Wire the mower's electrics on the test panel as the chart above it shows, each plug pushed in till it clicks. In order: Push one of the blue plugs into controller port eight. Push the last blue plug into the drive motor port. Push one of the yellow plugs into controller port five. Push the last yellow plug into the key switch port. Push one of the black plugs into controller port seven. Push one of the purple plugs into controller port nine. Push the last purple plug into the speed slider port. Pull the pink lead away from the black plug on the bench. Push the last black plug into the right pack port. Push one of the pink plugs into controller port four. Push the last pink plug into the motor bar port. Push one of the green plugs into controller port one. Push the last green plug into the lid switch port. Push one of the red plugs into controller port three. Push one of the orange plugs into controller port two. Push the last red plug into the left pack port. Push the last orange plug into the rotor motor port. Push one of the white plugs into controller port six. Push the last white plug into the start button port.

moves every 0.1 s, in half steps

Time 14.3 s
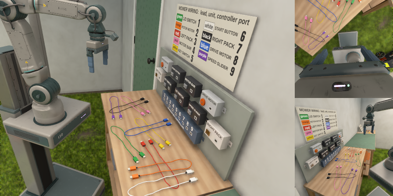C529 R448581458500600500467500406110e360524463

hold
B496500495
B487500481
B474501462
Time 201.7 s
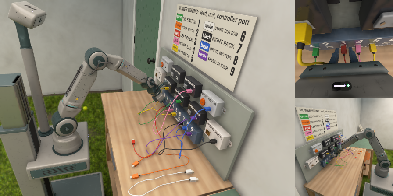C529 R546664522564575518528500404030e440576476

R441436474
R420428454500504500500
R412432435500514500500
R414446419500530502500
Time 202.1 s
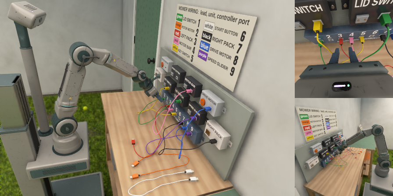C529 R534651515565574518526500404030e423568466

R422462406500550502500
R431470399500564502500
R440478395500572500500
R445482391500574500500
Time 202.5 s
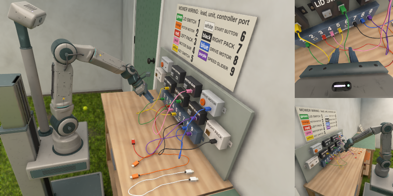C529 R518643496567574494491500400030e409564458

R447488391498574500500
R449492390498574502500
R453498388498572502500
R455500387500572500500
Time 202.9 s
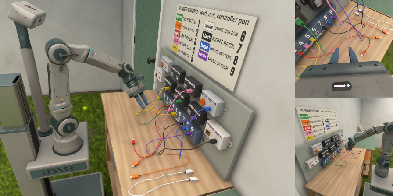C529 R506640471553574459439500421030e405564454

R458504385498574500500
R460510385498574502500
R464514386500574502500
R468518386500572500500
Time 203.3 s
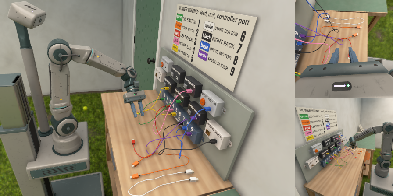C529 R498642448526575439408500461030e407564454

R471522387498572500500
R477528388498572500500
R483534391500572500500
R490542396500570500500
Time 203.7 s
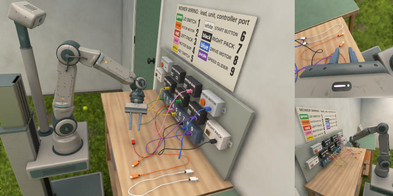C529 R493648425493575434401501511030e418566458

R500552403500568500500
R507558418500560502500
R514558445500542500500
R512546471498522500500
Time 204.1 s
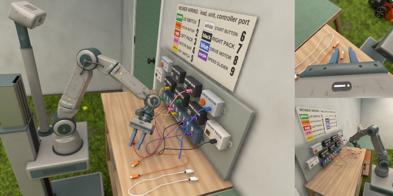C529 R494659409466575442413500550030e439573461

R507524491
hold
hold
hold
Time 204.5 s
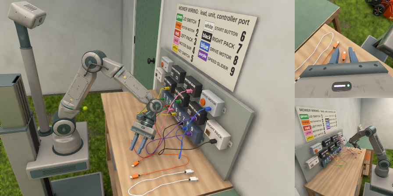C529 R495662408465574443415500553030e443574461

hold
hold
hold
R506514503500502500503
R511532508
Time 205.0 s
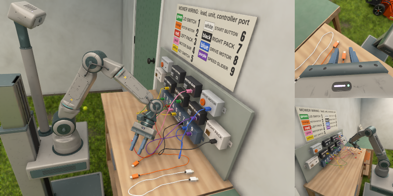C529 R496664408464574443415500553033e443575461

R513552508502502500500
R509560507502502500500
R505562505
R505560505
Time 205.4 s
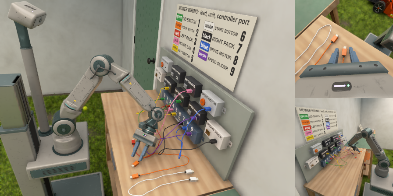C529 R498676409463574444416500554033e451579463

R502548502
R500534500
R500516500e507504495
hold
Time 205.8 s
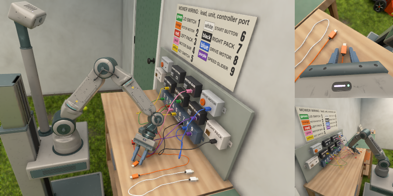C529 R498682410464574444416500554033e455582464

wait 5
R500500500500500500467
hold
hold
hold
hold
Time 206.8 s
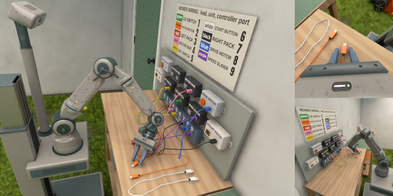C529 R498682409464575444416500554022e455582463

hold
hold
hold
R496488497
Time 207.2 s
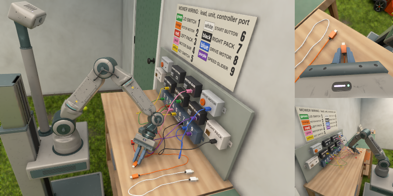C529 R498682409464575444416500554017e455582463

R495466495
R488436498500498500500
R481408507500496500500
R474396525500480500500
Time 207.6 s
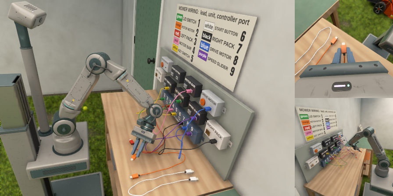C529 R495667410465575443415500552017e447577462

R475402547500456500500
R480420570498436502500
R484438587498430502500
R489454595500430502500
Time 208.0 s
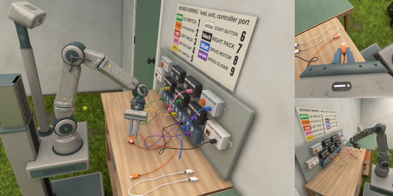C529 R491652425493574433401500510017e421566459

R492464602502430500500
R495472608500430500500
R496478615500430500500
R499484621500430500500
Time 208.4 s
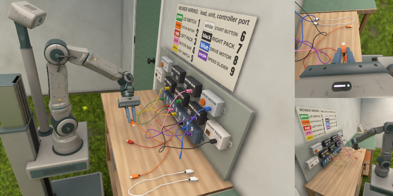C529 R490647445522574436406500467017e404564452

R501488623502428500500
R504492626502428500500
R506496628502430500500
R510500633500430500500
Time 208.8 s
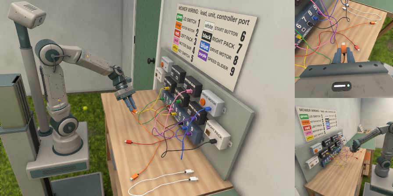C529 R491645470550574455433500425017e398564449

R512504633500428500500
R516508633502428500500
R521510634502428502500
R529516635502430502500
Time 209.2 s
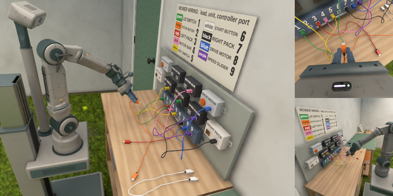C529 R494646501566574489484499401017e399564451

R537522637502430500500
R549528628502438500500
R565534614502450500500
R584544589502468500500
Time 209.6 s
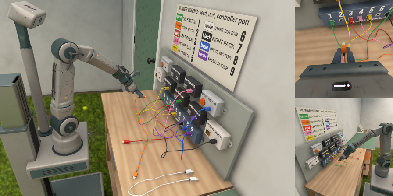C529 R505652527564575516524499403017e410565462

R603552561502486498500
R615552530
R620550507
R608540493
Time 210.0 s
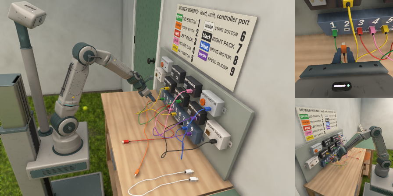C529 R527663533564575518528500404017e427571477

R588528494
R557516496
R529506496
hold
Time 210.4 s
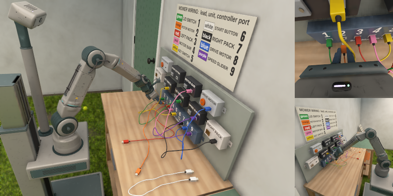C529 R536666533564574518527500404017e437576480

hold
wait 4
R502500500
R506496501
R508494503
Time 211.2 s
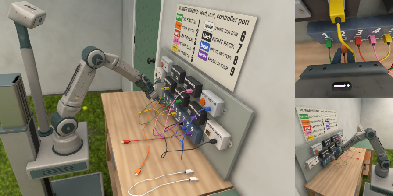C529 R537665533565574518527500404017e437576480

R510494503
R512496502
R512498502
R508500501
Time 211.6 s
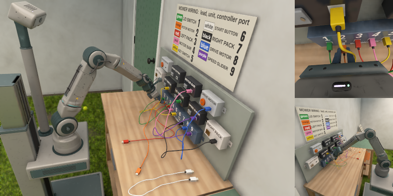C529 R539664533564574518527500404017e438576479

R506502503
R506502501
R508502503
R506500503
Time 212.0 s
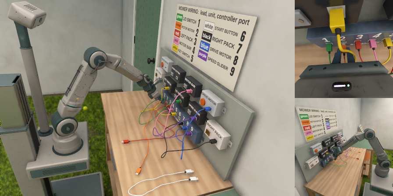C529 R540665533565574518527500404017e439577480

R506500503
R500500500
hold
hold
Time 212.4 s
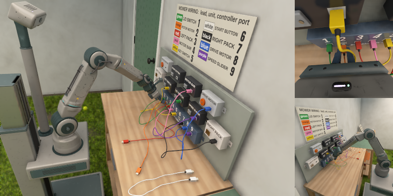C529 R540665534565574518527500404017e439577480

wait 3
R502500500
R506500501
R510500501
R512500502
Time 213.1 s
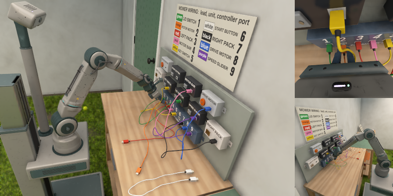C529 R541665534565574518527500404017e440577480

R514500504
R516500504
R518500504500498500500
R518500504
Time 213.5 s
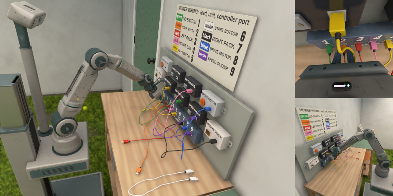C529 R542665534564575518527500404017e441578480

R520500505
R518500504
R518500504
hold
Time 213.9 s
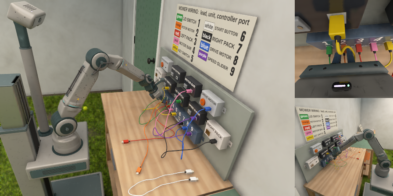C529 R543665534564575519528500404017e442578480

hold
R504502501500500500500
hold
hold
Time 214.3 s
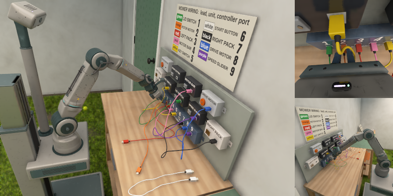C529 R543665534564574519528500404017e442578480

R504502501
R502500500500500500500
hold
hold
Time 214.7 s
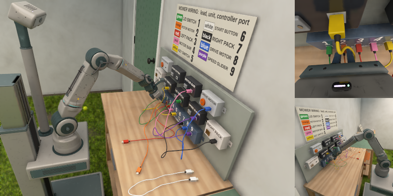C529 R543665534565574519528500404017e441578480

hold
R500500500500500500500
hold
hold
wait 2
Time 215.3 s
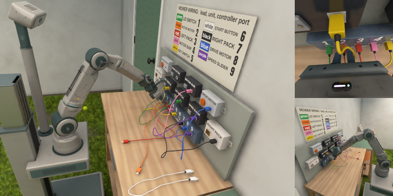C529 R543665534565574519528500404017e441578480

R500500500500500502513
hold
hold
hold
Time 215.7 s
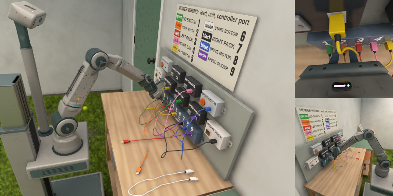C529 R542665534565574519528500404030e441578480

R494490497
R485472494498500502500
R463450489
R435430485
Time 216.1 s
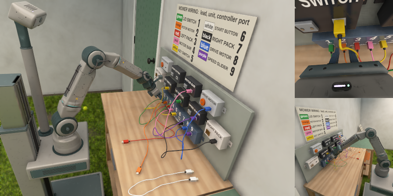C529 R538658533565574519528500404030e438575477

R413422472500504502500
R405426458500510502500
R405440440500528502500
R414454421500548502500
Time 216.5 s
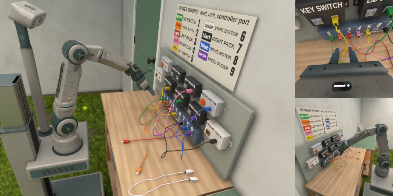C529 R519644523566574511515500401030e419567467

R425464405498564500500
R437474390498572500500
R446482379498572500500
R453488372500572502500
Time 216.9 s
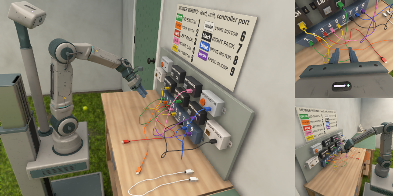C529 R506638501564574479468500405030e408564459

R458492365500572502500
R463498361498570502500
R469504360498566500500
R477506361498564500500
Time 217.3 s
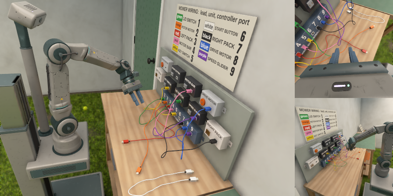C529 R499638473547574453429501430030e404564455

R481510362498560502500
R485514365498558502500
R489518365500556500500
R492520368500554500500
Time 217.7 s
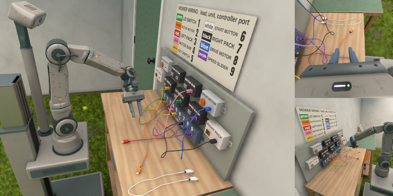C529 R496641446524575438407500464030e405564454

R496524368498554500500
R500528371498552500500
R503534375498550500500
R507540378500550500500
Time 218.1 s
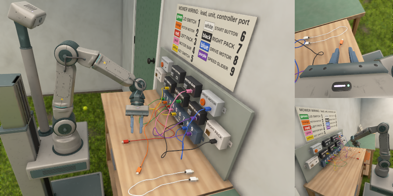C529 R496647419500574433400500500030e415565455

R512548387500548500500
R517558395500548500500
R515560419498538500500
R515558450498524500500
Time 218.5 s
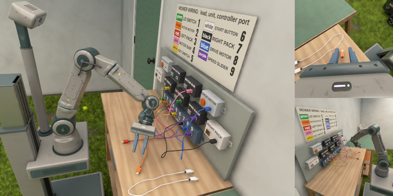C529 R500659400480574436405499530030e436571457

R511542477
R507520493500502500500
R502504500
hold
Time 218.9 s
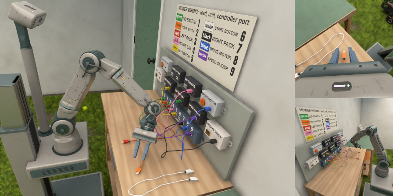C529 R501663398478574437405499532030e442574457

hold
hold
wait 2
R481490522502510498500
R461480547506522497500
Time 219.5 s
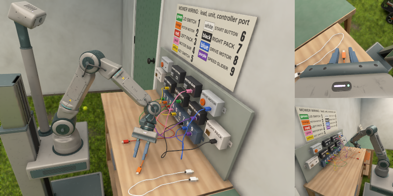C529 R501663399478574437405499532030e441573457

R444476579509540493500
R437484600513554492500
R439496617513564492500
R444506623514566490500
